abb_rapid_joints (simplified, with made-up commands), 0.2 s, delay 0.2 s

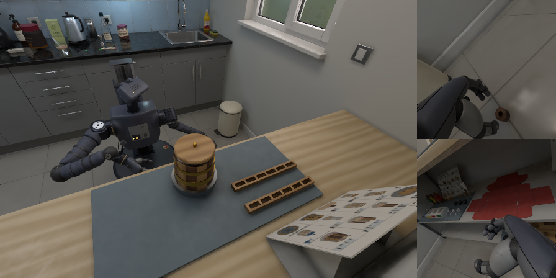R joints 76 44 -59 125 72 -57 103, 460 15 672, -16 85 -50, 98 8 -17, 48, tips 15 15 124, 24 78 126, 6 78 125, -10 40 66, -21 39 60. L joints -42 10 57 67 43 -22 7, -59 652 89, 0 0 -100, -18 -98 0, 51, tips 15 -14 124, 24 -80 125, 6 -80 125, -10 -40 66, -21 -39 60. Torso joints 201. Base. Camera 1220 -18 1530, -67 33 -67, 41 91 5
T_ROB_R: MoveAbsJ [75.9,44.3,-58.7,125.3,72.0,-57.0,102.8], v10, fine, tool0;
T_ROB_R: g_MoveTo 48.4;
T_ROB_R: Set_thumb [15.1,14.9,124.2];
T_ROB_R: Set_index [23.9,78.0,125.5];
T_ROB_R: Set_middle [6.3,78.5,125.5];
T_ROB_R: Set_ring [-10.3,39.9,66.3];
T_ROB_R: Set_little [-21.2,38.6,59.8];
T_ROB_L: MoveAbsJ [-42.4,9.9,57.4,67.2,43.4,-21.9,6.9], v10, fine, tool0;
T_ROB_L: g_MoveTo 50.8;
T_ROB_L: Set_thumb [14.9,-14.1,124.3];
T_ROB_L: Set_index [23.9,-80.0,125.2];
T_ROB_L: Set_middle [6.0,-79.8,125.5];
T_ROB_L: Set_ring [-9.7,-40.1,66.1];
T_ROB_L: Set_little [-21.0,-38.7,59.5];
Set_torso [201.5];
Set_base [0.0,0.0,0.0];

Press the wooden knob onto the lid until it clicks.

T_ROB_R: MoveAbsJ [75.8,44.3,-58.7,125.3,71.9,-56.9,102.8], v10, fine, tool0;
T_ROB_R: g_MoveTo 48.8;
T_ROB_R: Set_thumb [15.3,14.8,124.1];
T_ROB_R: Set_index [23.8,78.6,125.4];
T_ROB_R: Set_middle [6.4,78.6,125.5];
T_ROB_R: Set_ring [-10.4,39.9,66.3];
T_ROB_R: Set_little [-20.5,38.8,59.4];
T_ROB_L: MoveAbsJ [-39.4,17.0,45.3,50.1,58.4,-9.0,-0.5], v400, fine, tool0;
T_ROB_L: g_MoveTo 49.9;
T_ROB_L: Set_thumb [14.8,-14.4,124.5];
T_ROB_L: Set_index [23.9,-79.3,125.2];
T_ROB_L: Set_middle [6.1,-78.8,125.5];
T_ROB_L: Set_ring [-9.8,-40.1,65.4];
T_ROB_L: Set_little [-21.0,-39.7,59.7];
